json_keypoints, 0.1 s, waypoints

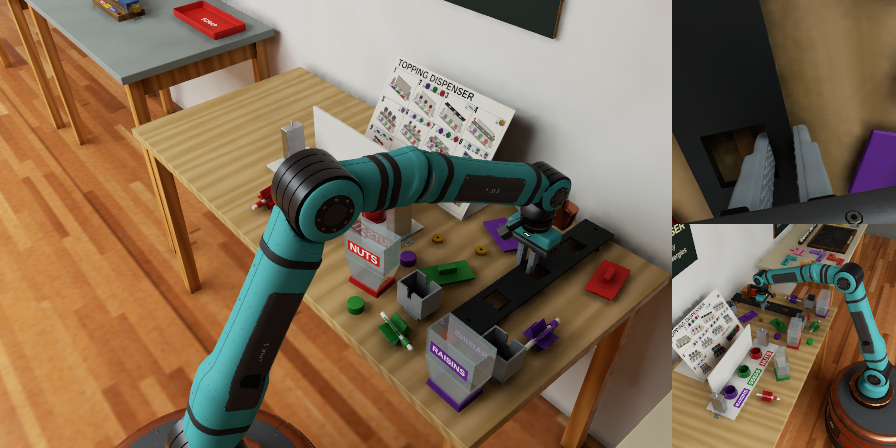R 850 -77 20, -1 0 -100, -7 100 0, 17. Base. Camera -52 -683 1000, 41 65 -64, 82 -56 -4
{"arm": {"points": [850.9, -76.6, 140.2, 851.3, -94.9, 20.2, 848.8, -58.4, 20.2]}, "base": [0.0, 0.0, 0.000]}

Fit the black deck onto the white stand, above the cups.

{"arm": {"points": [837.0, -65.2, 211.6, 837.9, -74.9, 91.6, 836.5, -54.8, 91.6]}, "base": [-0.2, 0.7, 0.000]}
